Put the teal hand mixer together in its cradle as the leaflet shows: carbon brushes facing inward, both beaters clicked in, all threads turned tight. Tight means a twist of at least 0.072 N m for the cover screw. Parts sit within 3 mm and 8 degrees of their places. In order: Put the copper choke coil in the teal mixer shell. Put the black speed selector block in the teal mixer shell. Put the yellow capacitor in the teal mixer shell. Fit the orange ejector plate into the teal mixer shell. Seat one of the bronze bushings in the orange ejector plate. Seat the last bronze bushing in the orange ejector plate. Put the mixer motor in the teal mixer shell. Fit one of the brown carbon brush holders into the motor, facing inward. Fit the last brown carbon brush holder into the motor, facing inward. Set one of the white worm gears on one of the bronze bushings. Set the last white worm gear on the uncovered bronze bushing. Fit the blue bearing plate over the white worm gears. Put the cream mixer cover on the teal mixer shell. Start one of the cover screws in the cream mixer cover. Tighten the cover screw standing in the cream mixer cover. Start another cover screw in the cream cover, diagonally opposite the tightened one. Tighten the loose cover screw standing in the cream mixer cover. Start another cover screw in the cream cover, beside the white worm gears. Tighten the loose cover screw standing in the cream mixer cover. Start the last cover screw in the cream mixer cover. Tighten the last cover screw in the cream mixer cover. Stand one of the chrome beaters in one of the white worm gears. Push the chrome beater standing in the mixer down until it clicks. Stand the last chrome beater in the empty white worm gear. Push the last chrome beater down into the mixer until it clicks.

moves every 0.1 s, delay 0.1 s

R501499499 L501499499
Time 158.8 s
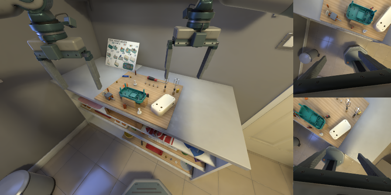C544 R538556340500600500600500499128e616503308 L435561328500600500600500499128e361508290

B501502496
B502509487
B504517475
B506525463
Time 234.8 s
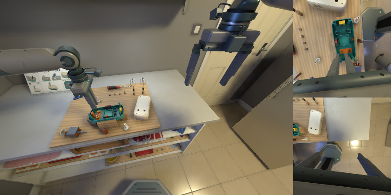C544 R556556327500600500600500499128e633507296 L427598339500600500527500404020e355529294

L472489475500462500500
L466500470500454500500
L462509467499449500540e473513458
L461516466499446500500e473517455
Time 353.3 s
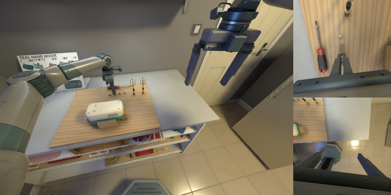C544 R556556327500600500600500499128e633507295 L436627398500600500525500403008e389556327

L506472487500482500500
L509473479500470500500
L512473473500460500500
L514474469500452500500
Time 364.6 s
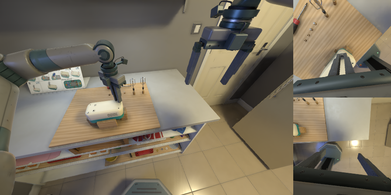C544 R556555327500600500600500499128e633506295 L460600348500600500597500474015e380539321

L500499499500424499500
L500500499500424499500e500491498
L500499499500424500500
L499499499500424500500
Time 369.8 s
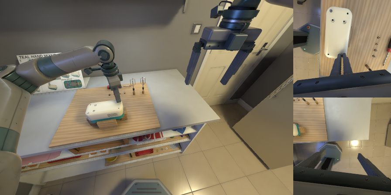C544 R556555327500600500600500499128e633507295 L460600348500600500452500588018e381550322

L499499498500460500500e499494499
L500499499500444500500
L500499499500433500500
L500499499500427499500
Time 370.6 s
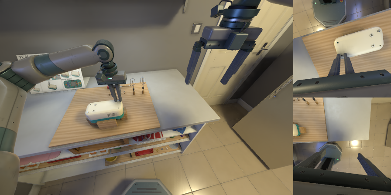C544 R556554327500600500600500499128e633506295 L460599348500600500407500464015e380546322

L500499499500424500500
L499499499500425500500e499494499
L499499499500425500500
L499499499500424500500
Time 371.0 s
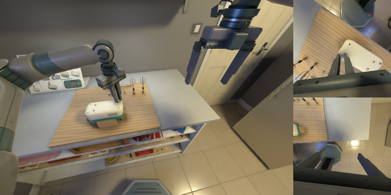C544 R556554327500600500600500499128e633506295 L460600348500600500455500411015e380544321

L500500499500424500500e502492500
L500499499500424500500
L500499499500424500500
L500499499500424500500
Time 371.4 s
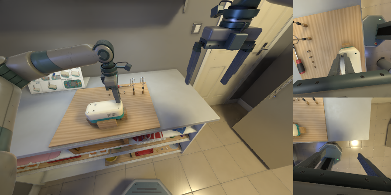C544 R556554327500600500600500499128e633506295 L460600348500600500546500411015e380541321

L500499498500424500500e500491499
L500499498500424500500
L500499498500424500500
L500499499500424499500
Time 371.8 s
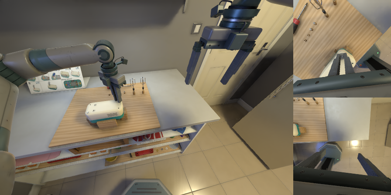C544 R556555327500600500600500499128e633506295 L460600348500600500597500474015e380539321

L500499499500425499500e499492498
L499499499500425499500
L499499499500424500500
L500499499500424500500
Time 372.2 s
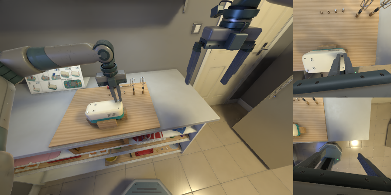C544 R556554327500600500600500499128e633506295 L460600348500600500584500554015e380536320

L500499499500424500500e501491499
L500499499500426500500
L500499499500433500500
L500499499500445499500
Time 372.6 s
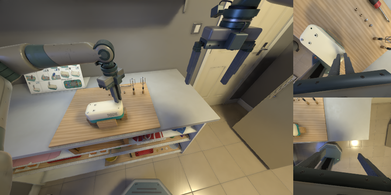C544 R556554327500600500600500499128e633506295 L460600348500600500528500596015e380533319

L500499499500463499500
hold
hold
hold
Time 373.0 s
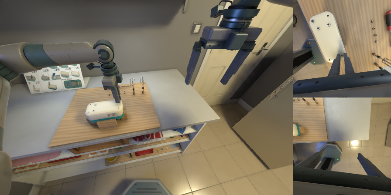C544 R556554327500600500600500499128e633506295 L460600348500600500497500600015e380532319

hold
hold
L499499499500509500485
L499499499500521500500
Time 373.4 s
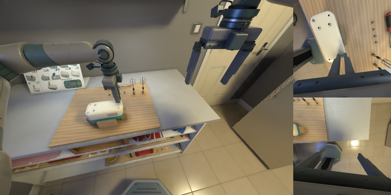C544 R556554327500600500600500499128e633506295 L460600348500600500498500600008e380532319

L500500499500540500500e502503502
L500500499501556500500
L500500499501567500500
L500500499501573500500
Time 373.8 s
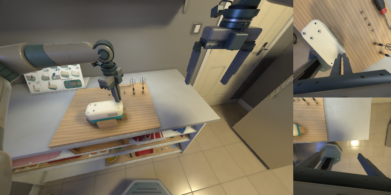C544 R556554327500600500600500499128e633506295 L460600348500600500557500582008e380534319

L500500499500575500500
L500500499500576500500e502509503
L500500499500576500500
L500500499500576500500
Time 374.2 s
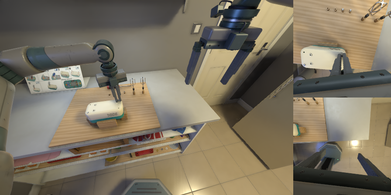C544 R556555327500600500600500499128e633506295 L460600348500600500599500512008e380537320

L500500499500576500500
L500500499500575500500e501507502
L500500499501575500500
L500499499501576500500
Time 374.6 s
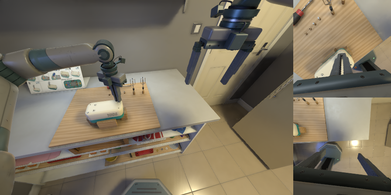C544 R556555327500600500600500499128e633506295 L460600348500600500576500435008e380539321

L500499499501576500500
L500499499500576500500
L500499499500576500500
L500499499500576500500e501508502
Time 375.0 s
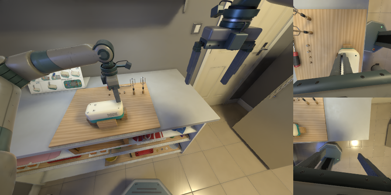C544 R556554327500600500600500499128e633506295 L460600348500600500513500401008e380542321

L500499499500576500500
L500499499500576500500
L500499499500576500500e500506501
L500499499500576500500
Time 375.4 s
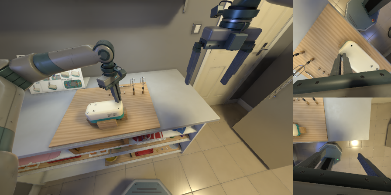C544 R556555327500600500600500499128e633506295 L460600348500600500427500432008e380545322

L500499498500576500500
L500499498500576500500
L500499498500575500500e500507501
L500499499500575500500
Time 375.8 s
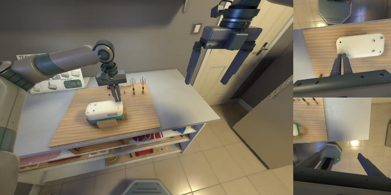C544 R556554327500600500600500499128e633506295 L460600348500600500400500508008e381547322

L500499499500576500500
L500499499500575500500
L500499499500567500500e501505501
L500499499500555500500
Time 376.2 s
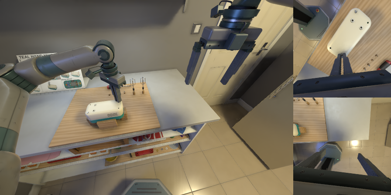C544 R556555327500600500600500499128e633506295 L460600348500600500430500571008e381549322

L500499499500536500500
L500499499500520500500
hold
hold
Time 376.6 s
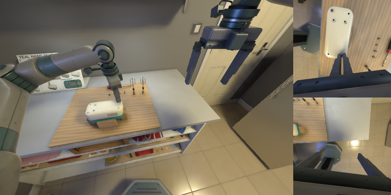C544 R556554327500600500600500499128e633506295 L460600348500600500456500590008e381549322

hold
hold
L499499499500490500510
L499499499500479500507
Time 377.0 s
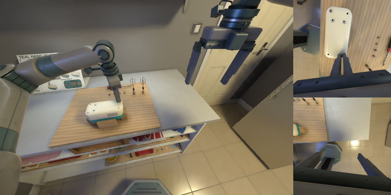C544 R556554327500600500600500499128e633506295 L460600348500600500454500589018e381549322

L499499499500460500500
L500499498500444500500e498496499
L500499498500432500500
L500499499500427500500
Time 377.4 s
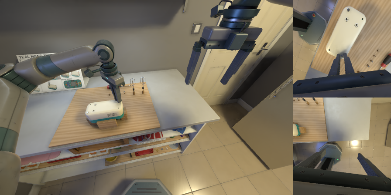C544 R556554327500600500600500499128e633506295 L460600348500600500411500545015e381548322

L500499499500425500500
L500499499500425500500e499493499
L500499499500425500500
L500499499500424500500
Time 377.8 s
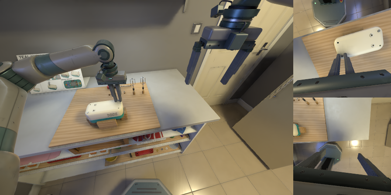C544 R556554327500600500600500499128e633506295 L460599348500600500407500464015e381546322

L500499499500424500500
L499500499500424500500e500492499
L499499499500424500500
L499499499500424500500
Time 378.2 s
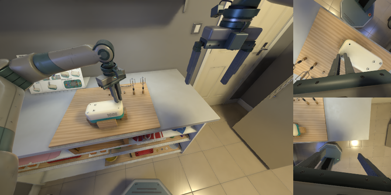C544 R556554327500600500600500499128e633506295 L460600348500600500455500411015e380544321

L500499498500424500500
L500499499500424500500
L500499499500424500500e500492499
L500499499500424500500
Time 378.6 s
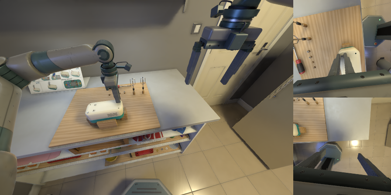C544 R556555327500600500600500499128e633506295 L460600348500600500546500411015e380542321

L500499499500424500500
L500499498500425500500
L499499498500425500500
L500499499500424500500e500492499
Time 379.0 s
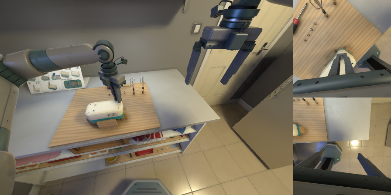C544 R556554327500600500600500499128e633506295 L460600348500600500597500474015e380539320

L500499499500424500500
L500499499500424500500
L500499499500424500500e501491499
L500499499500424499500
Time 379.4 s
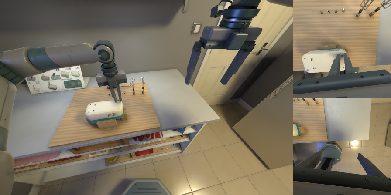C544 R556554327500600500600500499128e633506295 L460600348500600500584500555015e380536320

L500499499500424499500
L500499499500426499500e500491498
L499499499500434500500
L499499499500445500500
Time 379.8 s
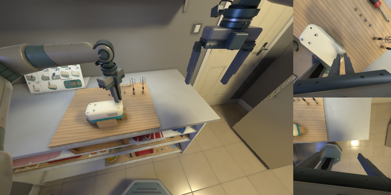C544 R556554327500600500600500499128e633506295 L460600348500600500529500596015e380533319

L500499499500463500500
L500499499
hold
hold
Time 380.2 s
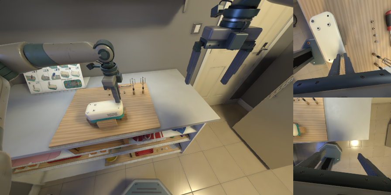C544 R556554327500600500600500499128e633506295 L460600348500600500497500600015e380532319

hold
hold
L500499499500509500485
L499499499500521500500
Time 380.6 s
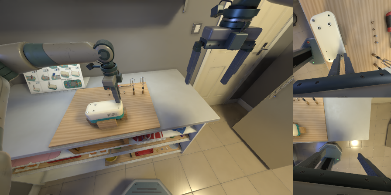C544 R556554327500600500600500499128e633506295 L460600348500600500498500600008e380532319

L499500499500540500500
L499500499500556500500e500507502
L500500499500567500500
L500500499500573500500
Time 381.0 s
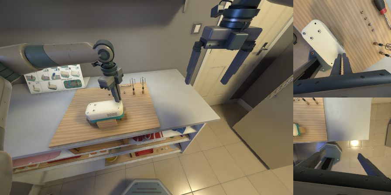C544 R556555327500600500600500499128e633506295 L460600348500600500557500582008e380534320

L500500499500575500500
L500500499500576500500e500509502
L500500499500576500500
L500499499500576500500
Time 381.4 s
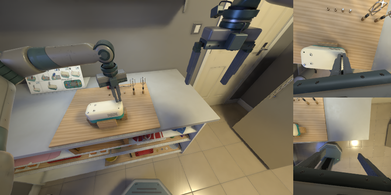C544 R556555327500600500600500499128e633506295 L460600348500600500597500523008e380537320

L500499499500575500500
L500500499500575500500e500510502
L500500499500576500500
L500499499500576500500
